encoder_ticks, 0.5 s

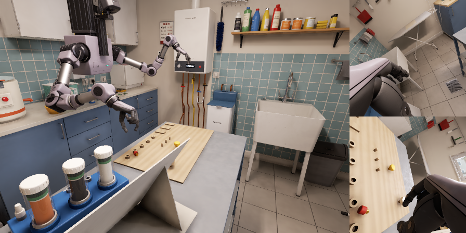R joints 8 41 104 35 -60 -27, 555 -493 161, 29 -37 -88, 87 49 8, 16, tips 15 25 125, 22 68 125, 5 44 74, -11 40 66, -27 38 59. L joints 57 26 95 27 -115 2, 592 425 424, 0 0 -100, -100 0 0, 96, tips 15 12 123, 26 -105 124, 5 -106 125, -16 -106 122, -40 -102 103. Torso joints 795. Base. Camera 947 -1189 496, -24 91 -33, 97 25 1
2143,2517,3227,2446,1363,1737,16,15,25,125,22,68,125,5,44,74,-11,40,66,-27,38,59,2701,2348,3129,2358,741,2076,96,15,12,123,26,-105,124,5,-106,125,-16,-106,122,-40,-102,103,795,0,0,2048

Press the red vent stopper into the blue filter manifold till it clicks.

2109,2446,3131,2518,1499,1479,16,15,25,125,22,67,125,5,44,74,-11,40,66,-27,38,59,2702,2347,3129,2358,741,2076,96,15,12,123,26,-105,124,5,-106,125,-16,-106,122,-40,-102,103,795,0,0,2048
